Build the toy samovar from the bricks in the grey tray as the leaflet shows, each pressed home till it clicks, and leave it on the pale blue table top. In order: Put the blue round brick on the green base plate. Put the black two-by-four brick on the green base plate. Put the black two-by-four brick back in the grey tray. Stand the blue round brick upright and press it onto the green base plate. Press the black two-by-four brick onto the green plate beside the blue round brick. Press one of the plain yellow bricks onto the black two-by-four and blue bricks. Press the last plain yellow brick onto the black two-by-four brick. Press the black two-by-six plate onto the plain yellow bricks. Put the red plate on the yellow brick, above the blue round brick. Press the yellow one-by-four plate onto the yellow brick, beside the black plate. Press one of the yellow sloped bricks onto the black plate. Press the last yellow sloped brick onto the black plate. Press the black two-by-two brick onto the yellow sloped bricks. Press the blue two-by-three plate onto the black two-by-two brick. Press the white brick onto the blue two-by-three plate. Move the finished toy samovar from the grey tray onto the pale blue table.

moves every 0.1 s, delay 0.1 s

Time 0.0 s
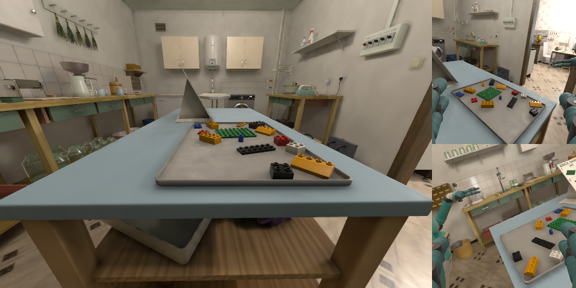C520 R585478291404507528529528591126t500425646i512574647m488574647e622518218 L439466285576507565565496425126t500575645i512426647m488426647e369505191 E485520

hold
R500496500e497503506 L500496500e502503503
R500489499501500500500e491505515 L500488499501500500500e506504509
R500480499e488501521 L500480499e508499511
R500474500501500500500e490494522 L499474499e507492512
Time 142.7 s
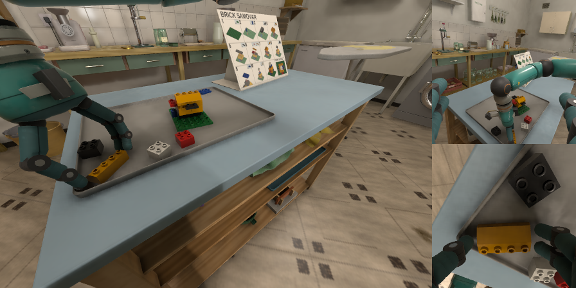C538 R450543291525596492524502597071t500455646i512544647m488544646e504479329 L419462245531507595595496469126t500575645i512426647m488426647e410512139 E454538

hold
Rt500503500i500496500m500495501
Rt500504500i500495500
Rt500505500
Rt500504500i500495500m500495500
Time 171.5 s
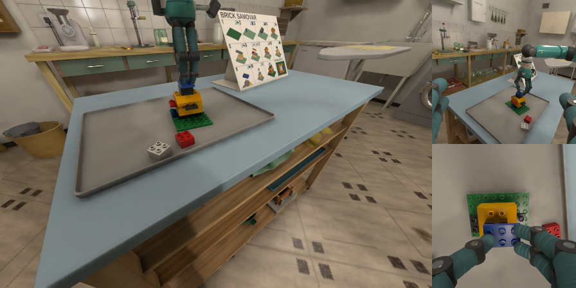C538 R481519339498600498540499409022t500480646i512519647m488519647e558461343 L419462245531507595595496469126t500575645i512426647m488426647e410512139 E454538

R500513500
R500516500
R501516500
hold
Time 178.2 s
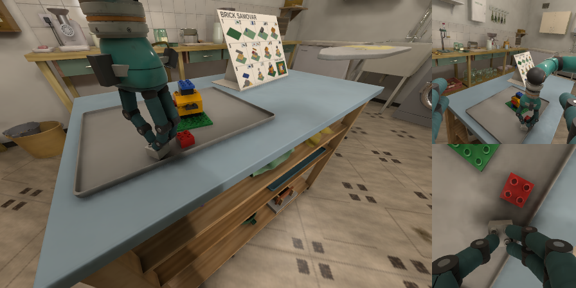C538 R471536300499600499590501455007t500486646i512510647m488510647e536476341 L419462245531507595595496469126t500575645i512426647m488426647e410512139 E454538

R503454520500488500500
R506459533500480499500
R508469544499474499500
R510480550499469500500
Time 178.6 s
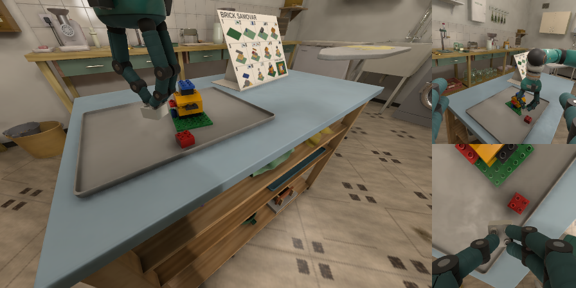C538 R473518309499600500596501472007t500486646i512510647m488510647e541465343 L419462245531507595595496469126t500575645i512426647m488426647e410512139 E454538

R511488553500467500500
R511491554501467500500
R509496546500471499500
R507502533500479499500
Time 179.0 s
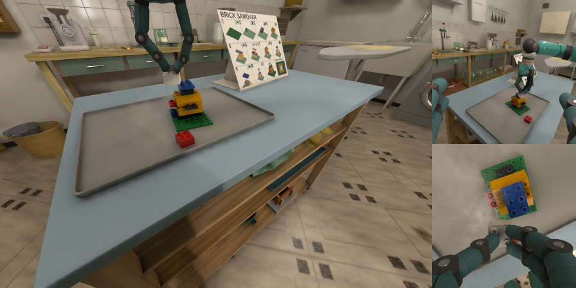C538 R477511331499600499598501518007t500486646i512510647m488510647e552460343 L419462245531507595595496469126t500575645i512426647m488426647e410512139 E454538

R504504519501487500500
hold
R500501501
hold
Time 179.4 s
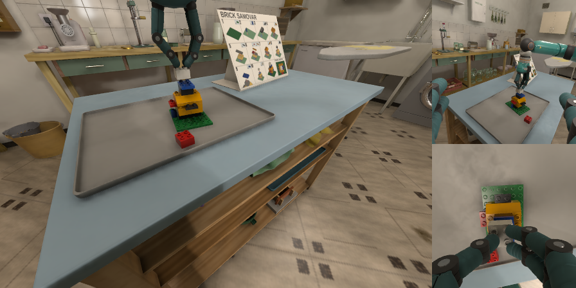C538 R479512341500600499592500539007t500486646i512510647m488510647e555460343 L419462245531507595595496469126t500575645i512426647m488426647e410512139 E454538

hold
hold
R502503500500500501500
R504505501
R504506501499500501500
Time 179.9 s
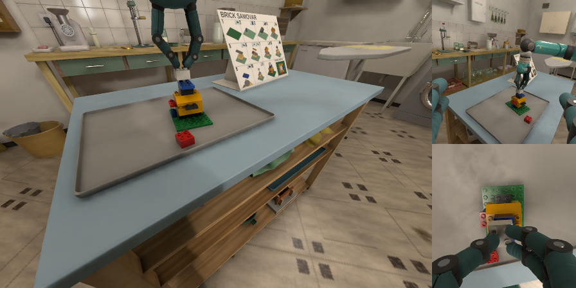C538 R480513341500600500592500539007t500486646i512510647m488510647e555460343 L419462245531507595595496469126t500575645i512426647m488426647e410512139 E454538

R501505501
hold
R500503500
hold
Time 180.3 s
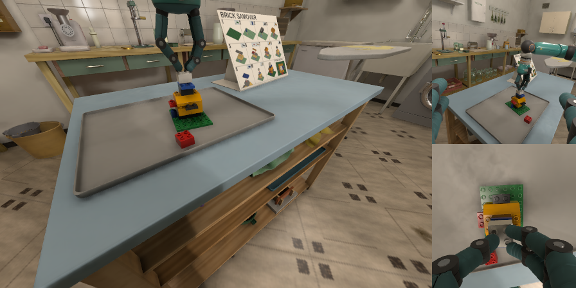C538 R480514341498600499592502539007t500486646i512510647m488510647e557460343 L419462245531507595595496469126t500575645i512426647m488426647e410512139 E454538

hold
R500501500
R500500500
R500500501499500500500
R500501501
R500502501
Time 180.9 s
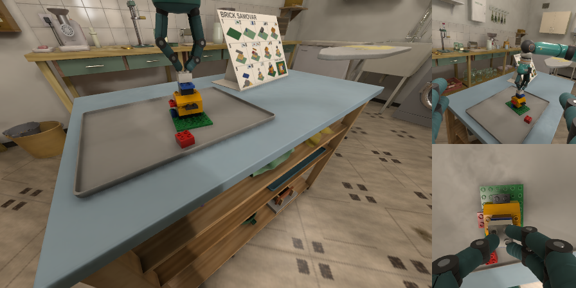C538 R480514341499600498592502539007t500486646i512510647m488510647e557460343 L419462246531507595595496469126t500575645i512426647m488426647e410512139 E454538

R500503500
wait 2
R500507500
R500511500
R500514500
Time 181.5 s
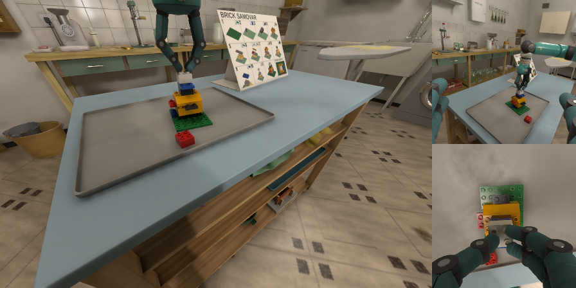C538 R480515341498600498592502539007t500486646i512510647m488510647e557461343 L419462245531507595595496469126t500575645i512426647m488426647e410512139 E454538

R500516500e501503500
R500517500
hold
R500513501
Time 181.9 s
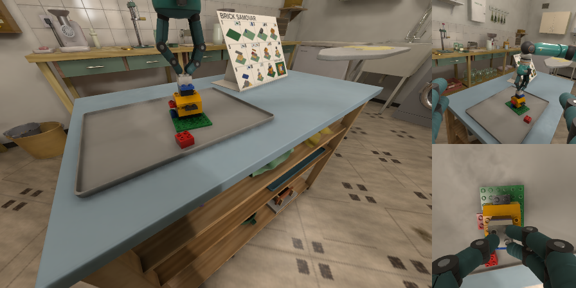C538 R480515342497600499592503539007t500486646i512510647m488510647e557460343 L419462245531507595595496469126t500575645i512426647m488426647e410512139 E454538

R500509500
R500506500
R500503500
R500502500
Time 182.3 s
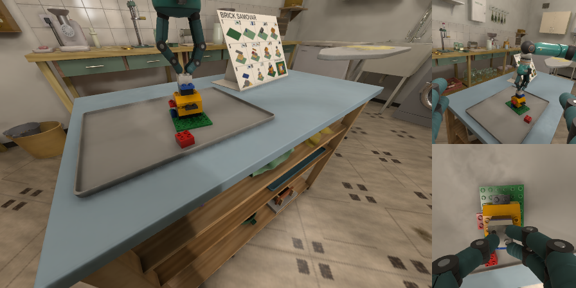C538 R480515341498600499592502539007t500486646i512510647m488510647e557460343 L419462246531507595595496469126t500575645i512426647m488426647e410512139 E454538

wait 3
R500501500t500525487
R500500500t500516492i500490495m500490495
R499499500t500498498i500506499m500506499
R498499499t500485499i500517500m500517500
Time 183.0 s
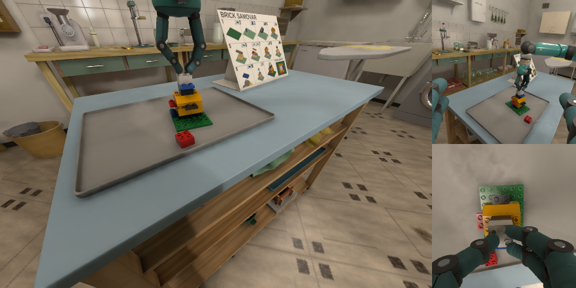C538 R480515341499600498592502539007t500486646i512510647m488510647e557460343 L419462245531507595595496469126t500575645i512426647m488426647e410512139 E454538

R498499498t500483500i500519500m500519500
R498499498501500500500t500483500
R498500499t500493500
R498501499t500498500i500502500m500502500
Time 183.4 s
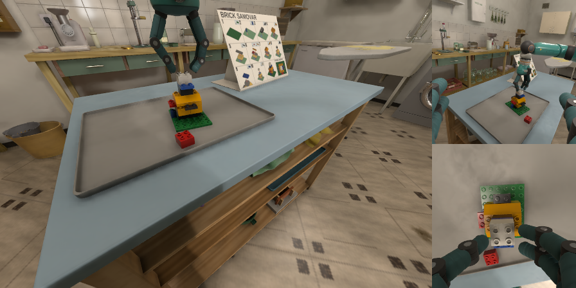C538 R480515341499600499592502539038t500471646i512527647m488527647e556460343 L419462245531507595595496469126t500575645i512426647m488426647e410512139 E454538

Rt500501500
R500502500
R500506500
R500509500
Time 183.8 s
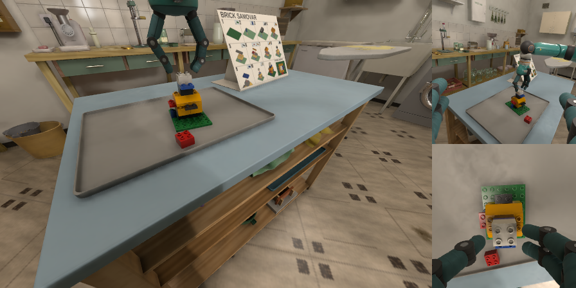C538 R479515340499600499592502539042t500470645i512529647m488529647e556460343 L419462245531507595595496469126t500575645i512426647m488426647e410512139 E454538

R500509500
R501507500
R500505500
R500502500
